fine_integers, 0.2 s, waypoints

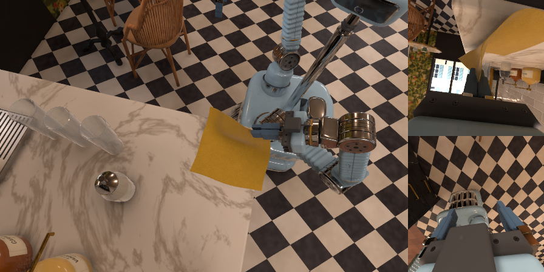R 424 -202 890, 0 0 -100, 0 -100 0, 94. L 192 430 1032, 89 0 -46, 1 100 1, 6. Camera 275 695 1581, 9 -36 -93, -97 -25 0
42422,-20198,88955,31411,1,-21,9400,19227,42983,103204,147,20541,118,633

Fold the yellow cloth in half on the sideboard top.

42409,-20222,88953,31416,0,-16,9400,19459,45028,103678,-897,20533,-1616,13
